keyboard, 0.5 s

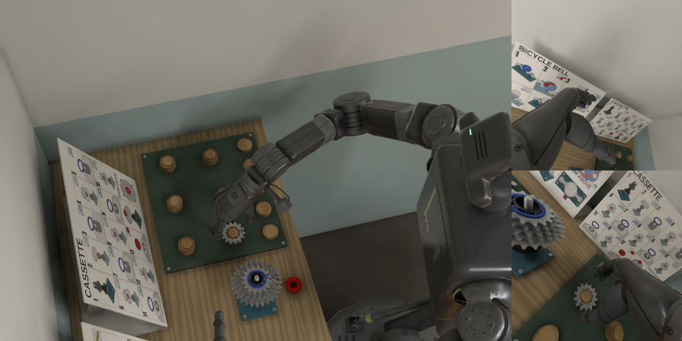R -32 1634 843, -1 100 -1, -88 -1 -47, 69, tips 15 4 125, 24 89 126, 6 89 125, -10 41 66, -21 39 59. L -93 1288 443, -35 34 87, 79 -39 47, 96, tips 15 12 123, 21 -106 124, 4 -106 125, -13 -107 122, -28 -104 102. Base. Camera 1703, 1 85 52, 100 -1 0

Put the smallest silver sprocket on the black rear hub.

R> a1 f15 x1
